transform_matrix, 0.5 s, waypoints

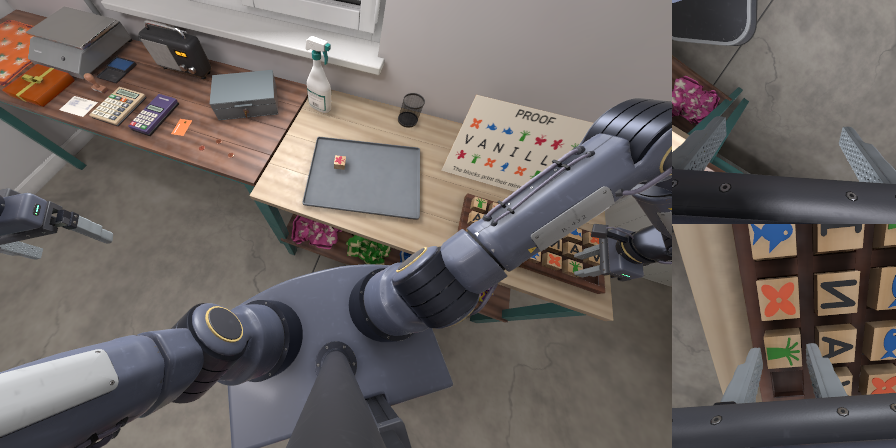R 29 -698 63, 0 0 -100, 81 -59 0, 42. L 289 411 295, 0 0 -100, 0 100 0, 110. Base. Head -14 66. Camera 28 -16 710, 40 -10 -91, -25 -97 0
right matrix: 0.585 0.811 0.000 0.029 0.811 -0.585 -0.001 -0.698 0.000 0.001 -1.000 0.063; gripper: 0.042
left matrix: -1.000 0.000 -0.001 0.289 0.000 1.000 -0.001 0.411 0.001 -0.001 -1.000 0.295; gripper: 0.110
base: 0.000 0.000 0.000
head: -0.251 1.150

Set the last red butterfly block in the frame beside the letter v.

right matrix: 0.541 0.841 0.001 0.155 0.841 -0.541 0.003 -0.569 0.003 -0.001 -1.000 0.081; gripper: 0.049
left matrix: -1.000 0.000 -0.001 0.289 0.000 1.000 -0.002 0.411 0.001 -0.002 -1.000 0.295
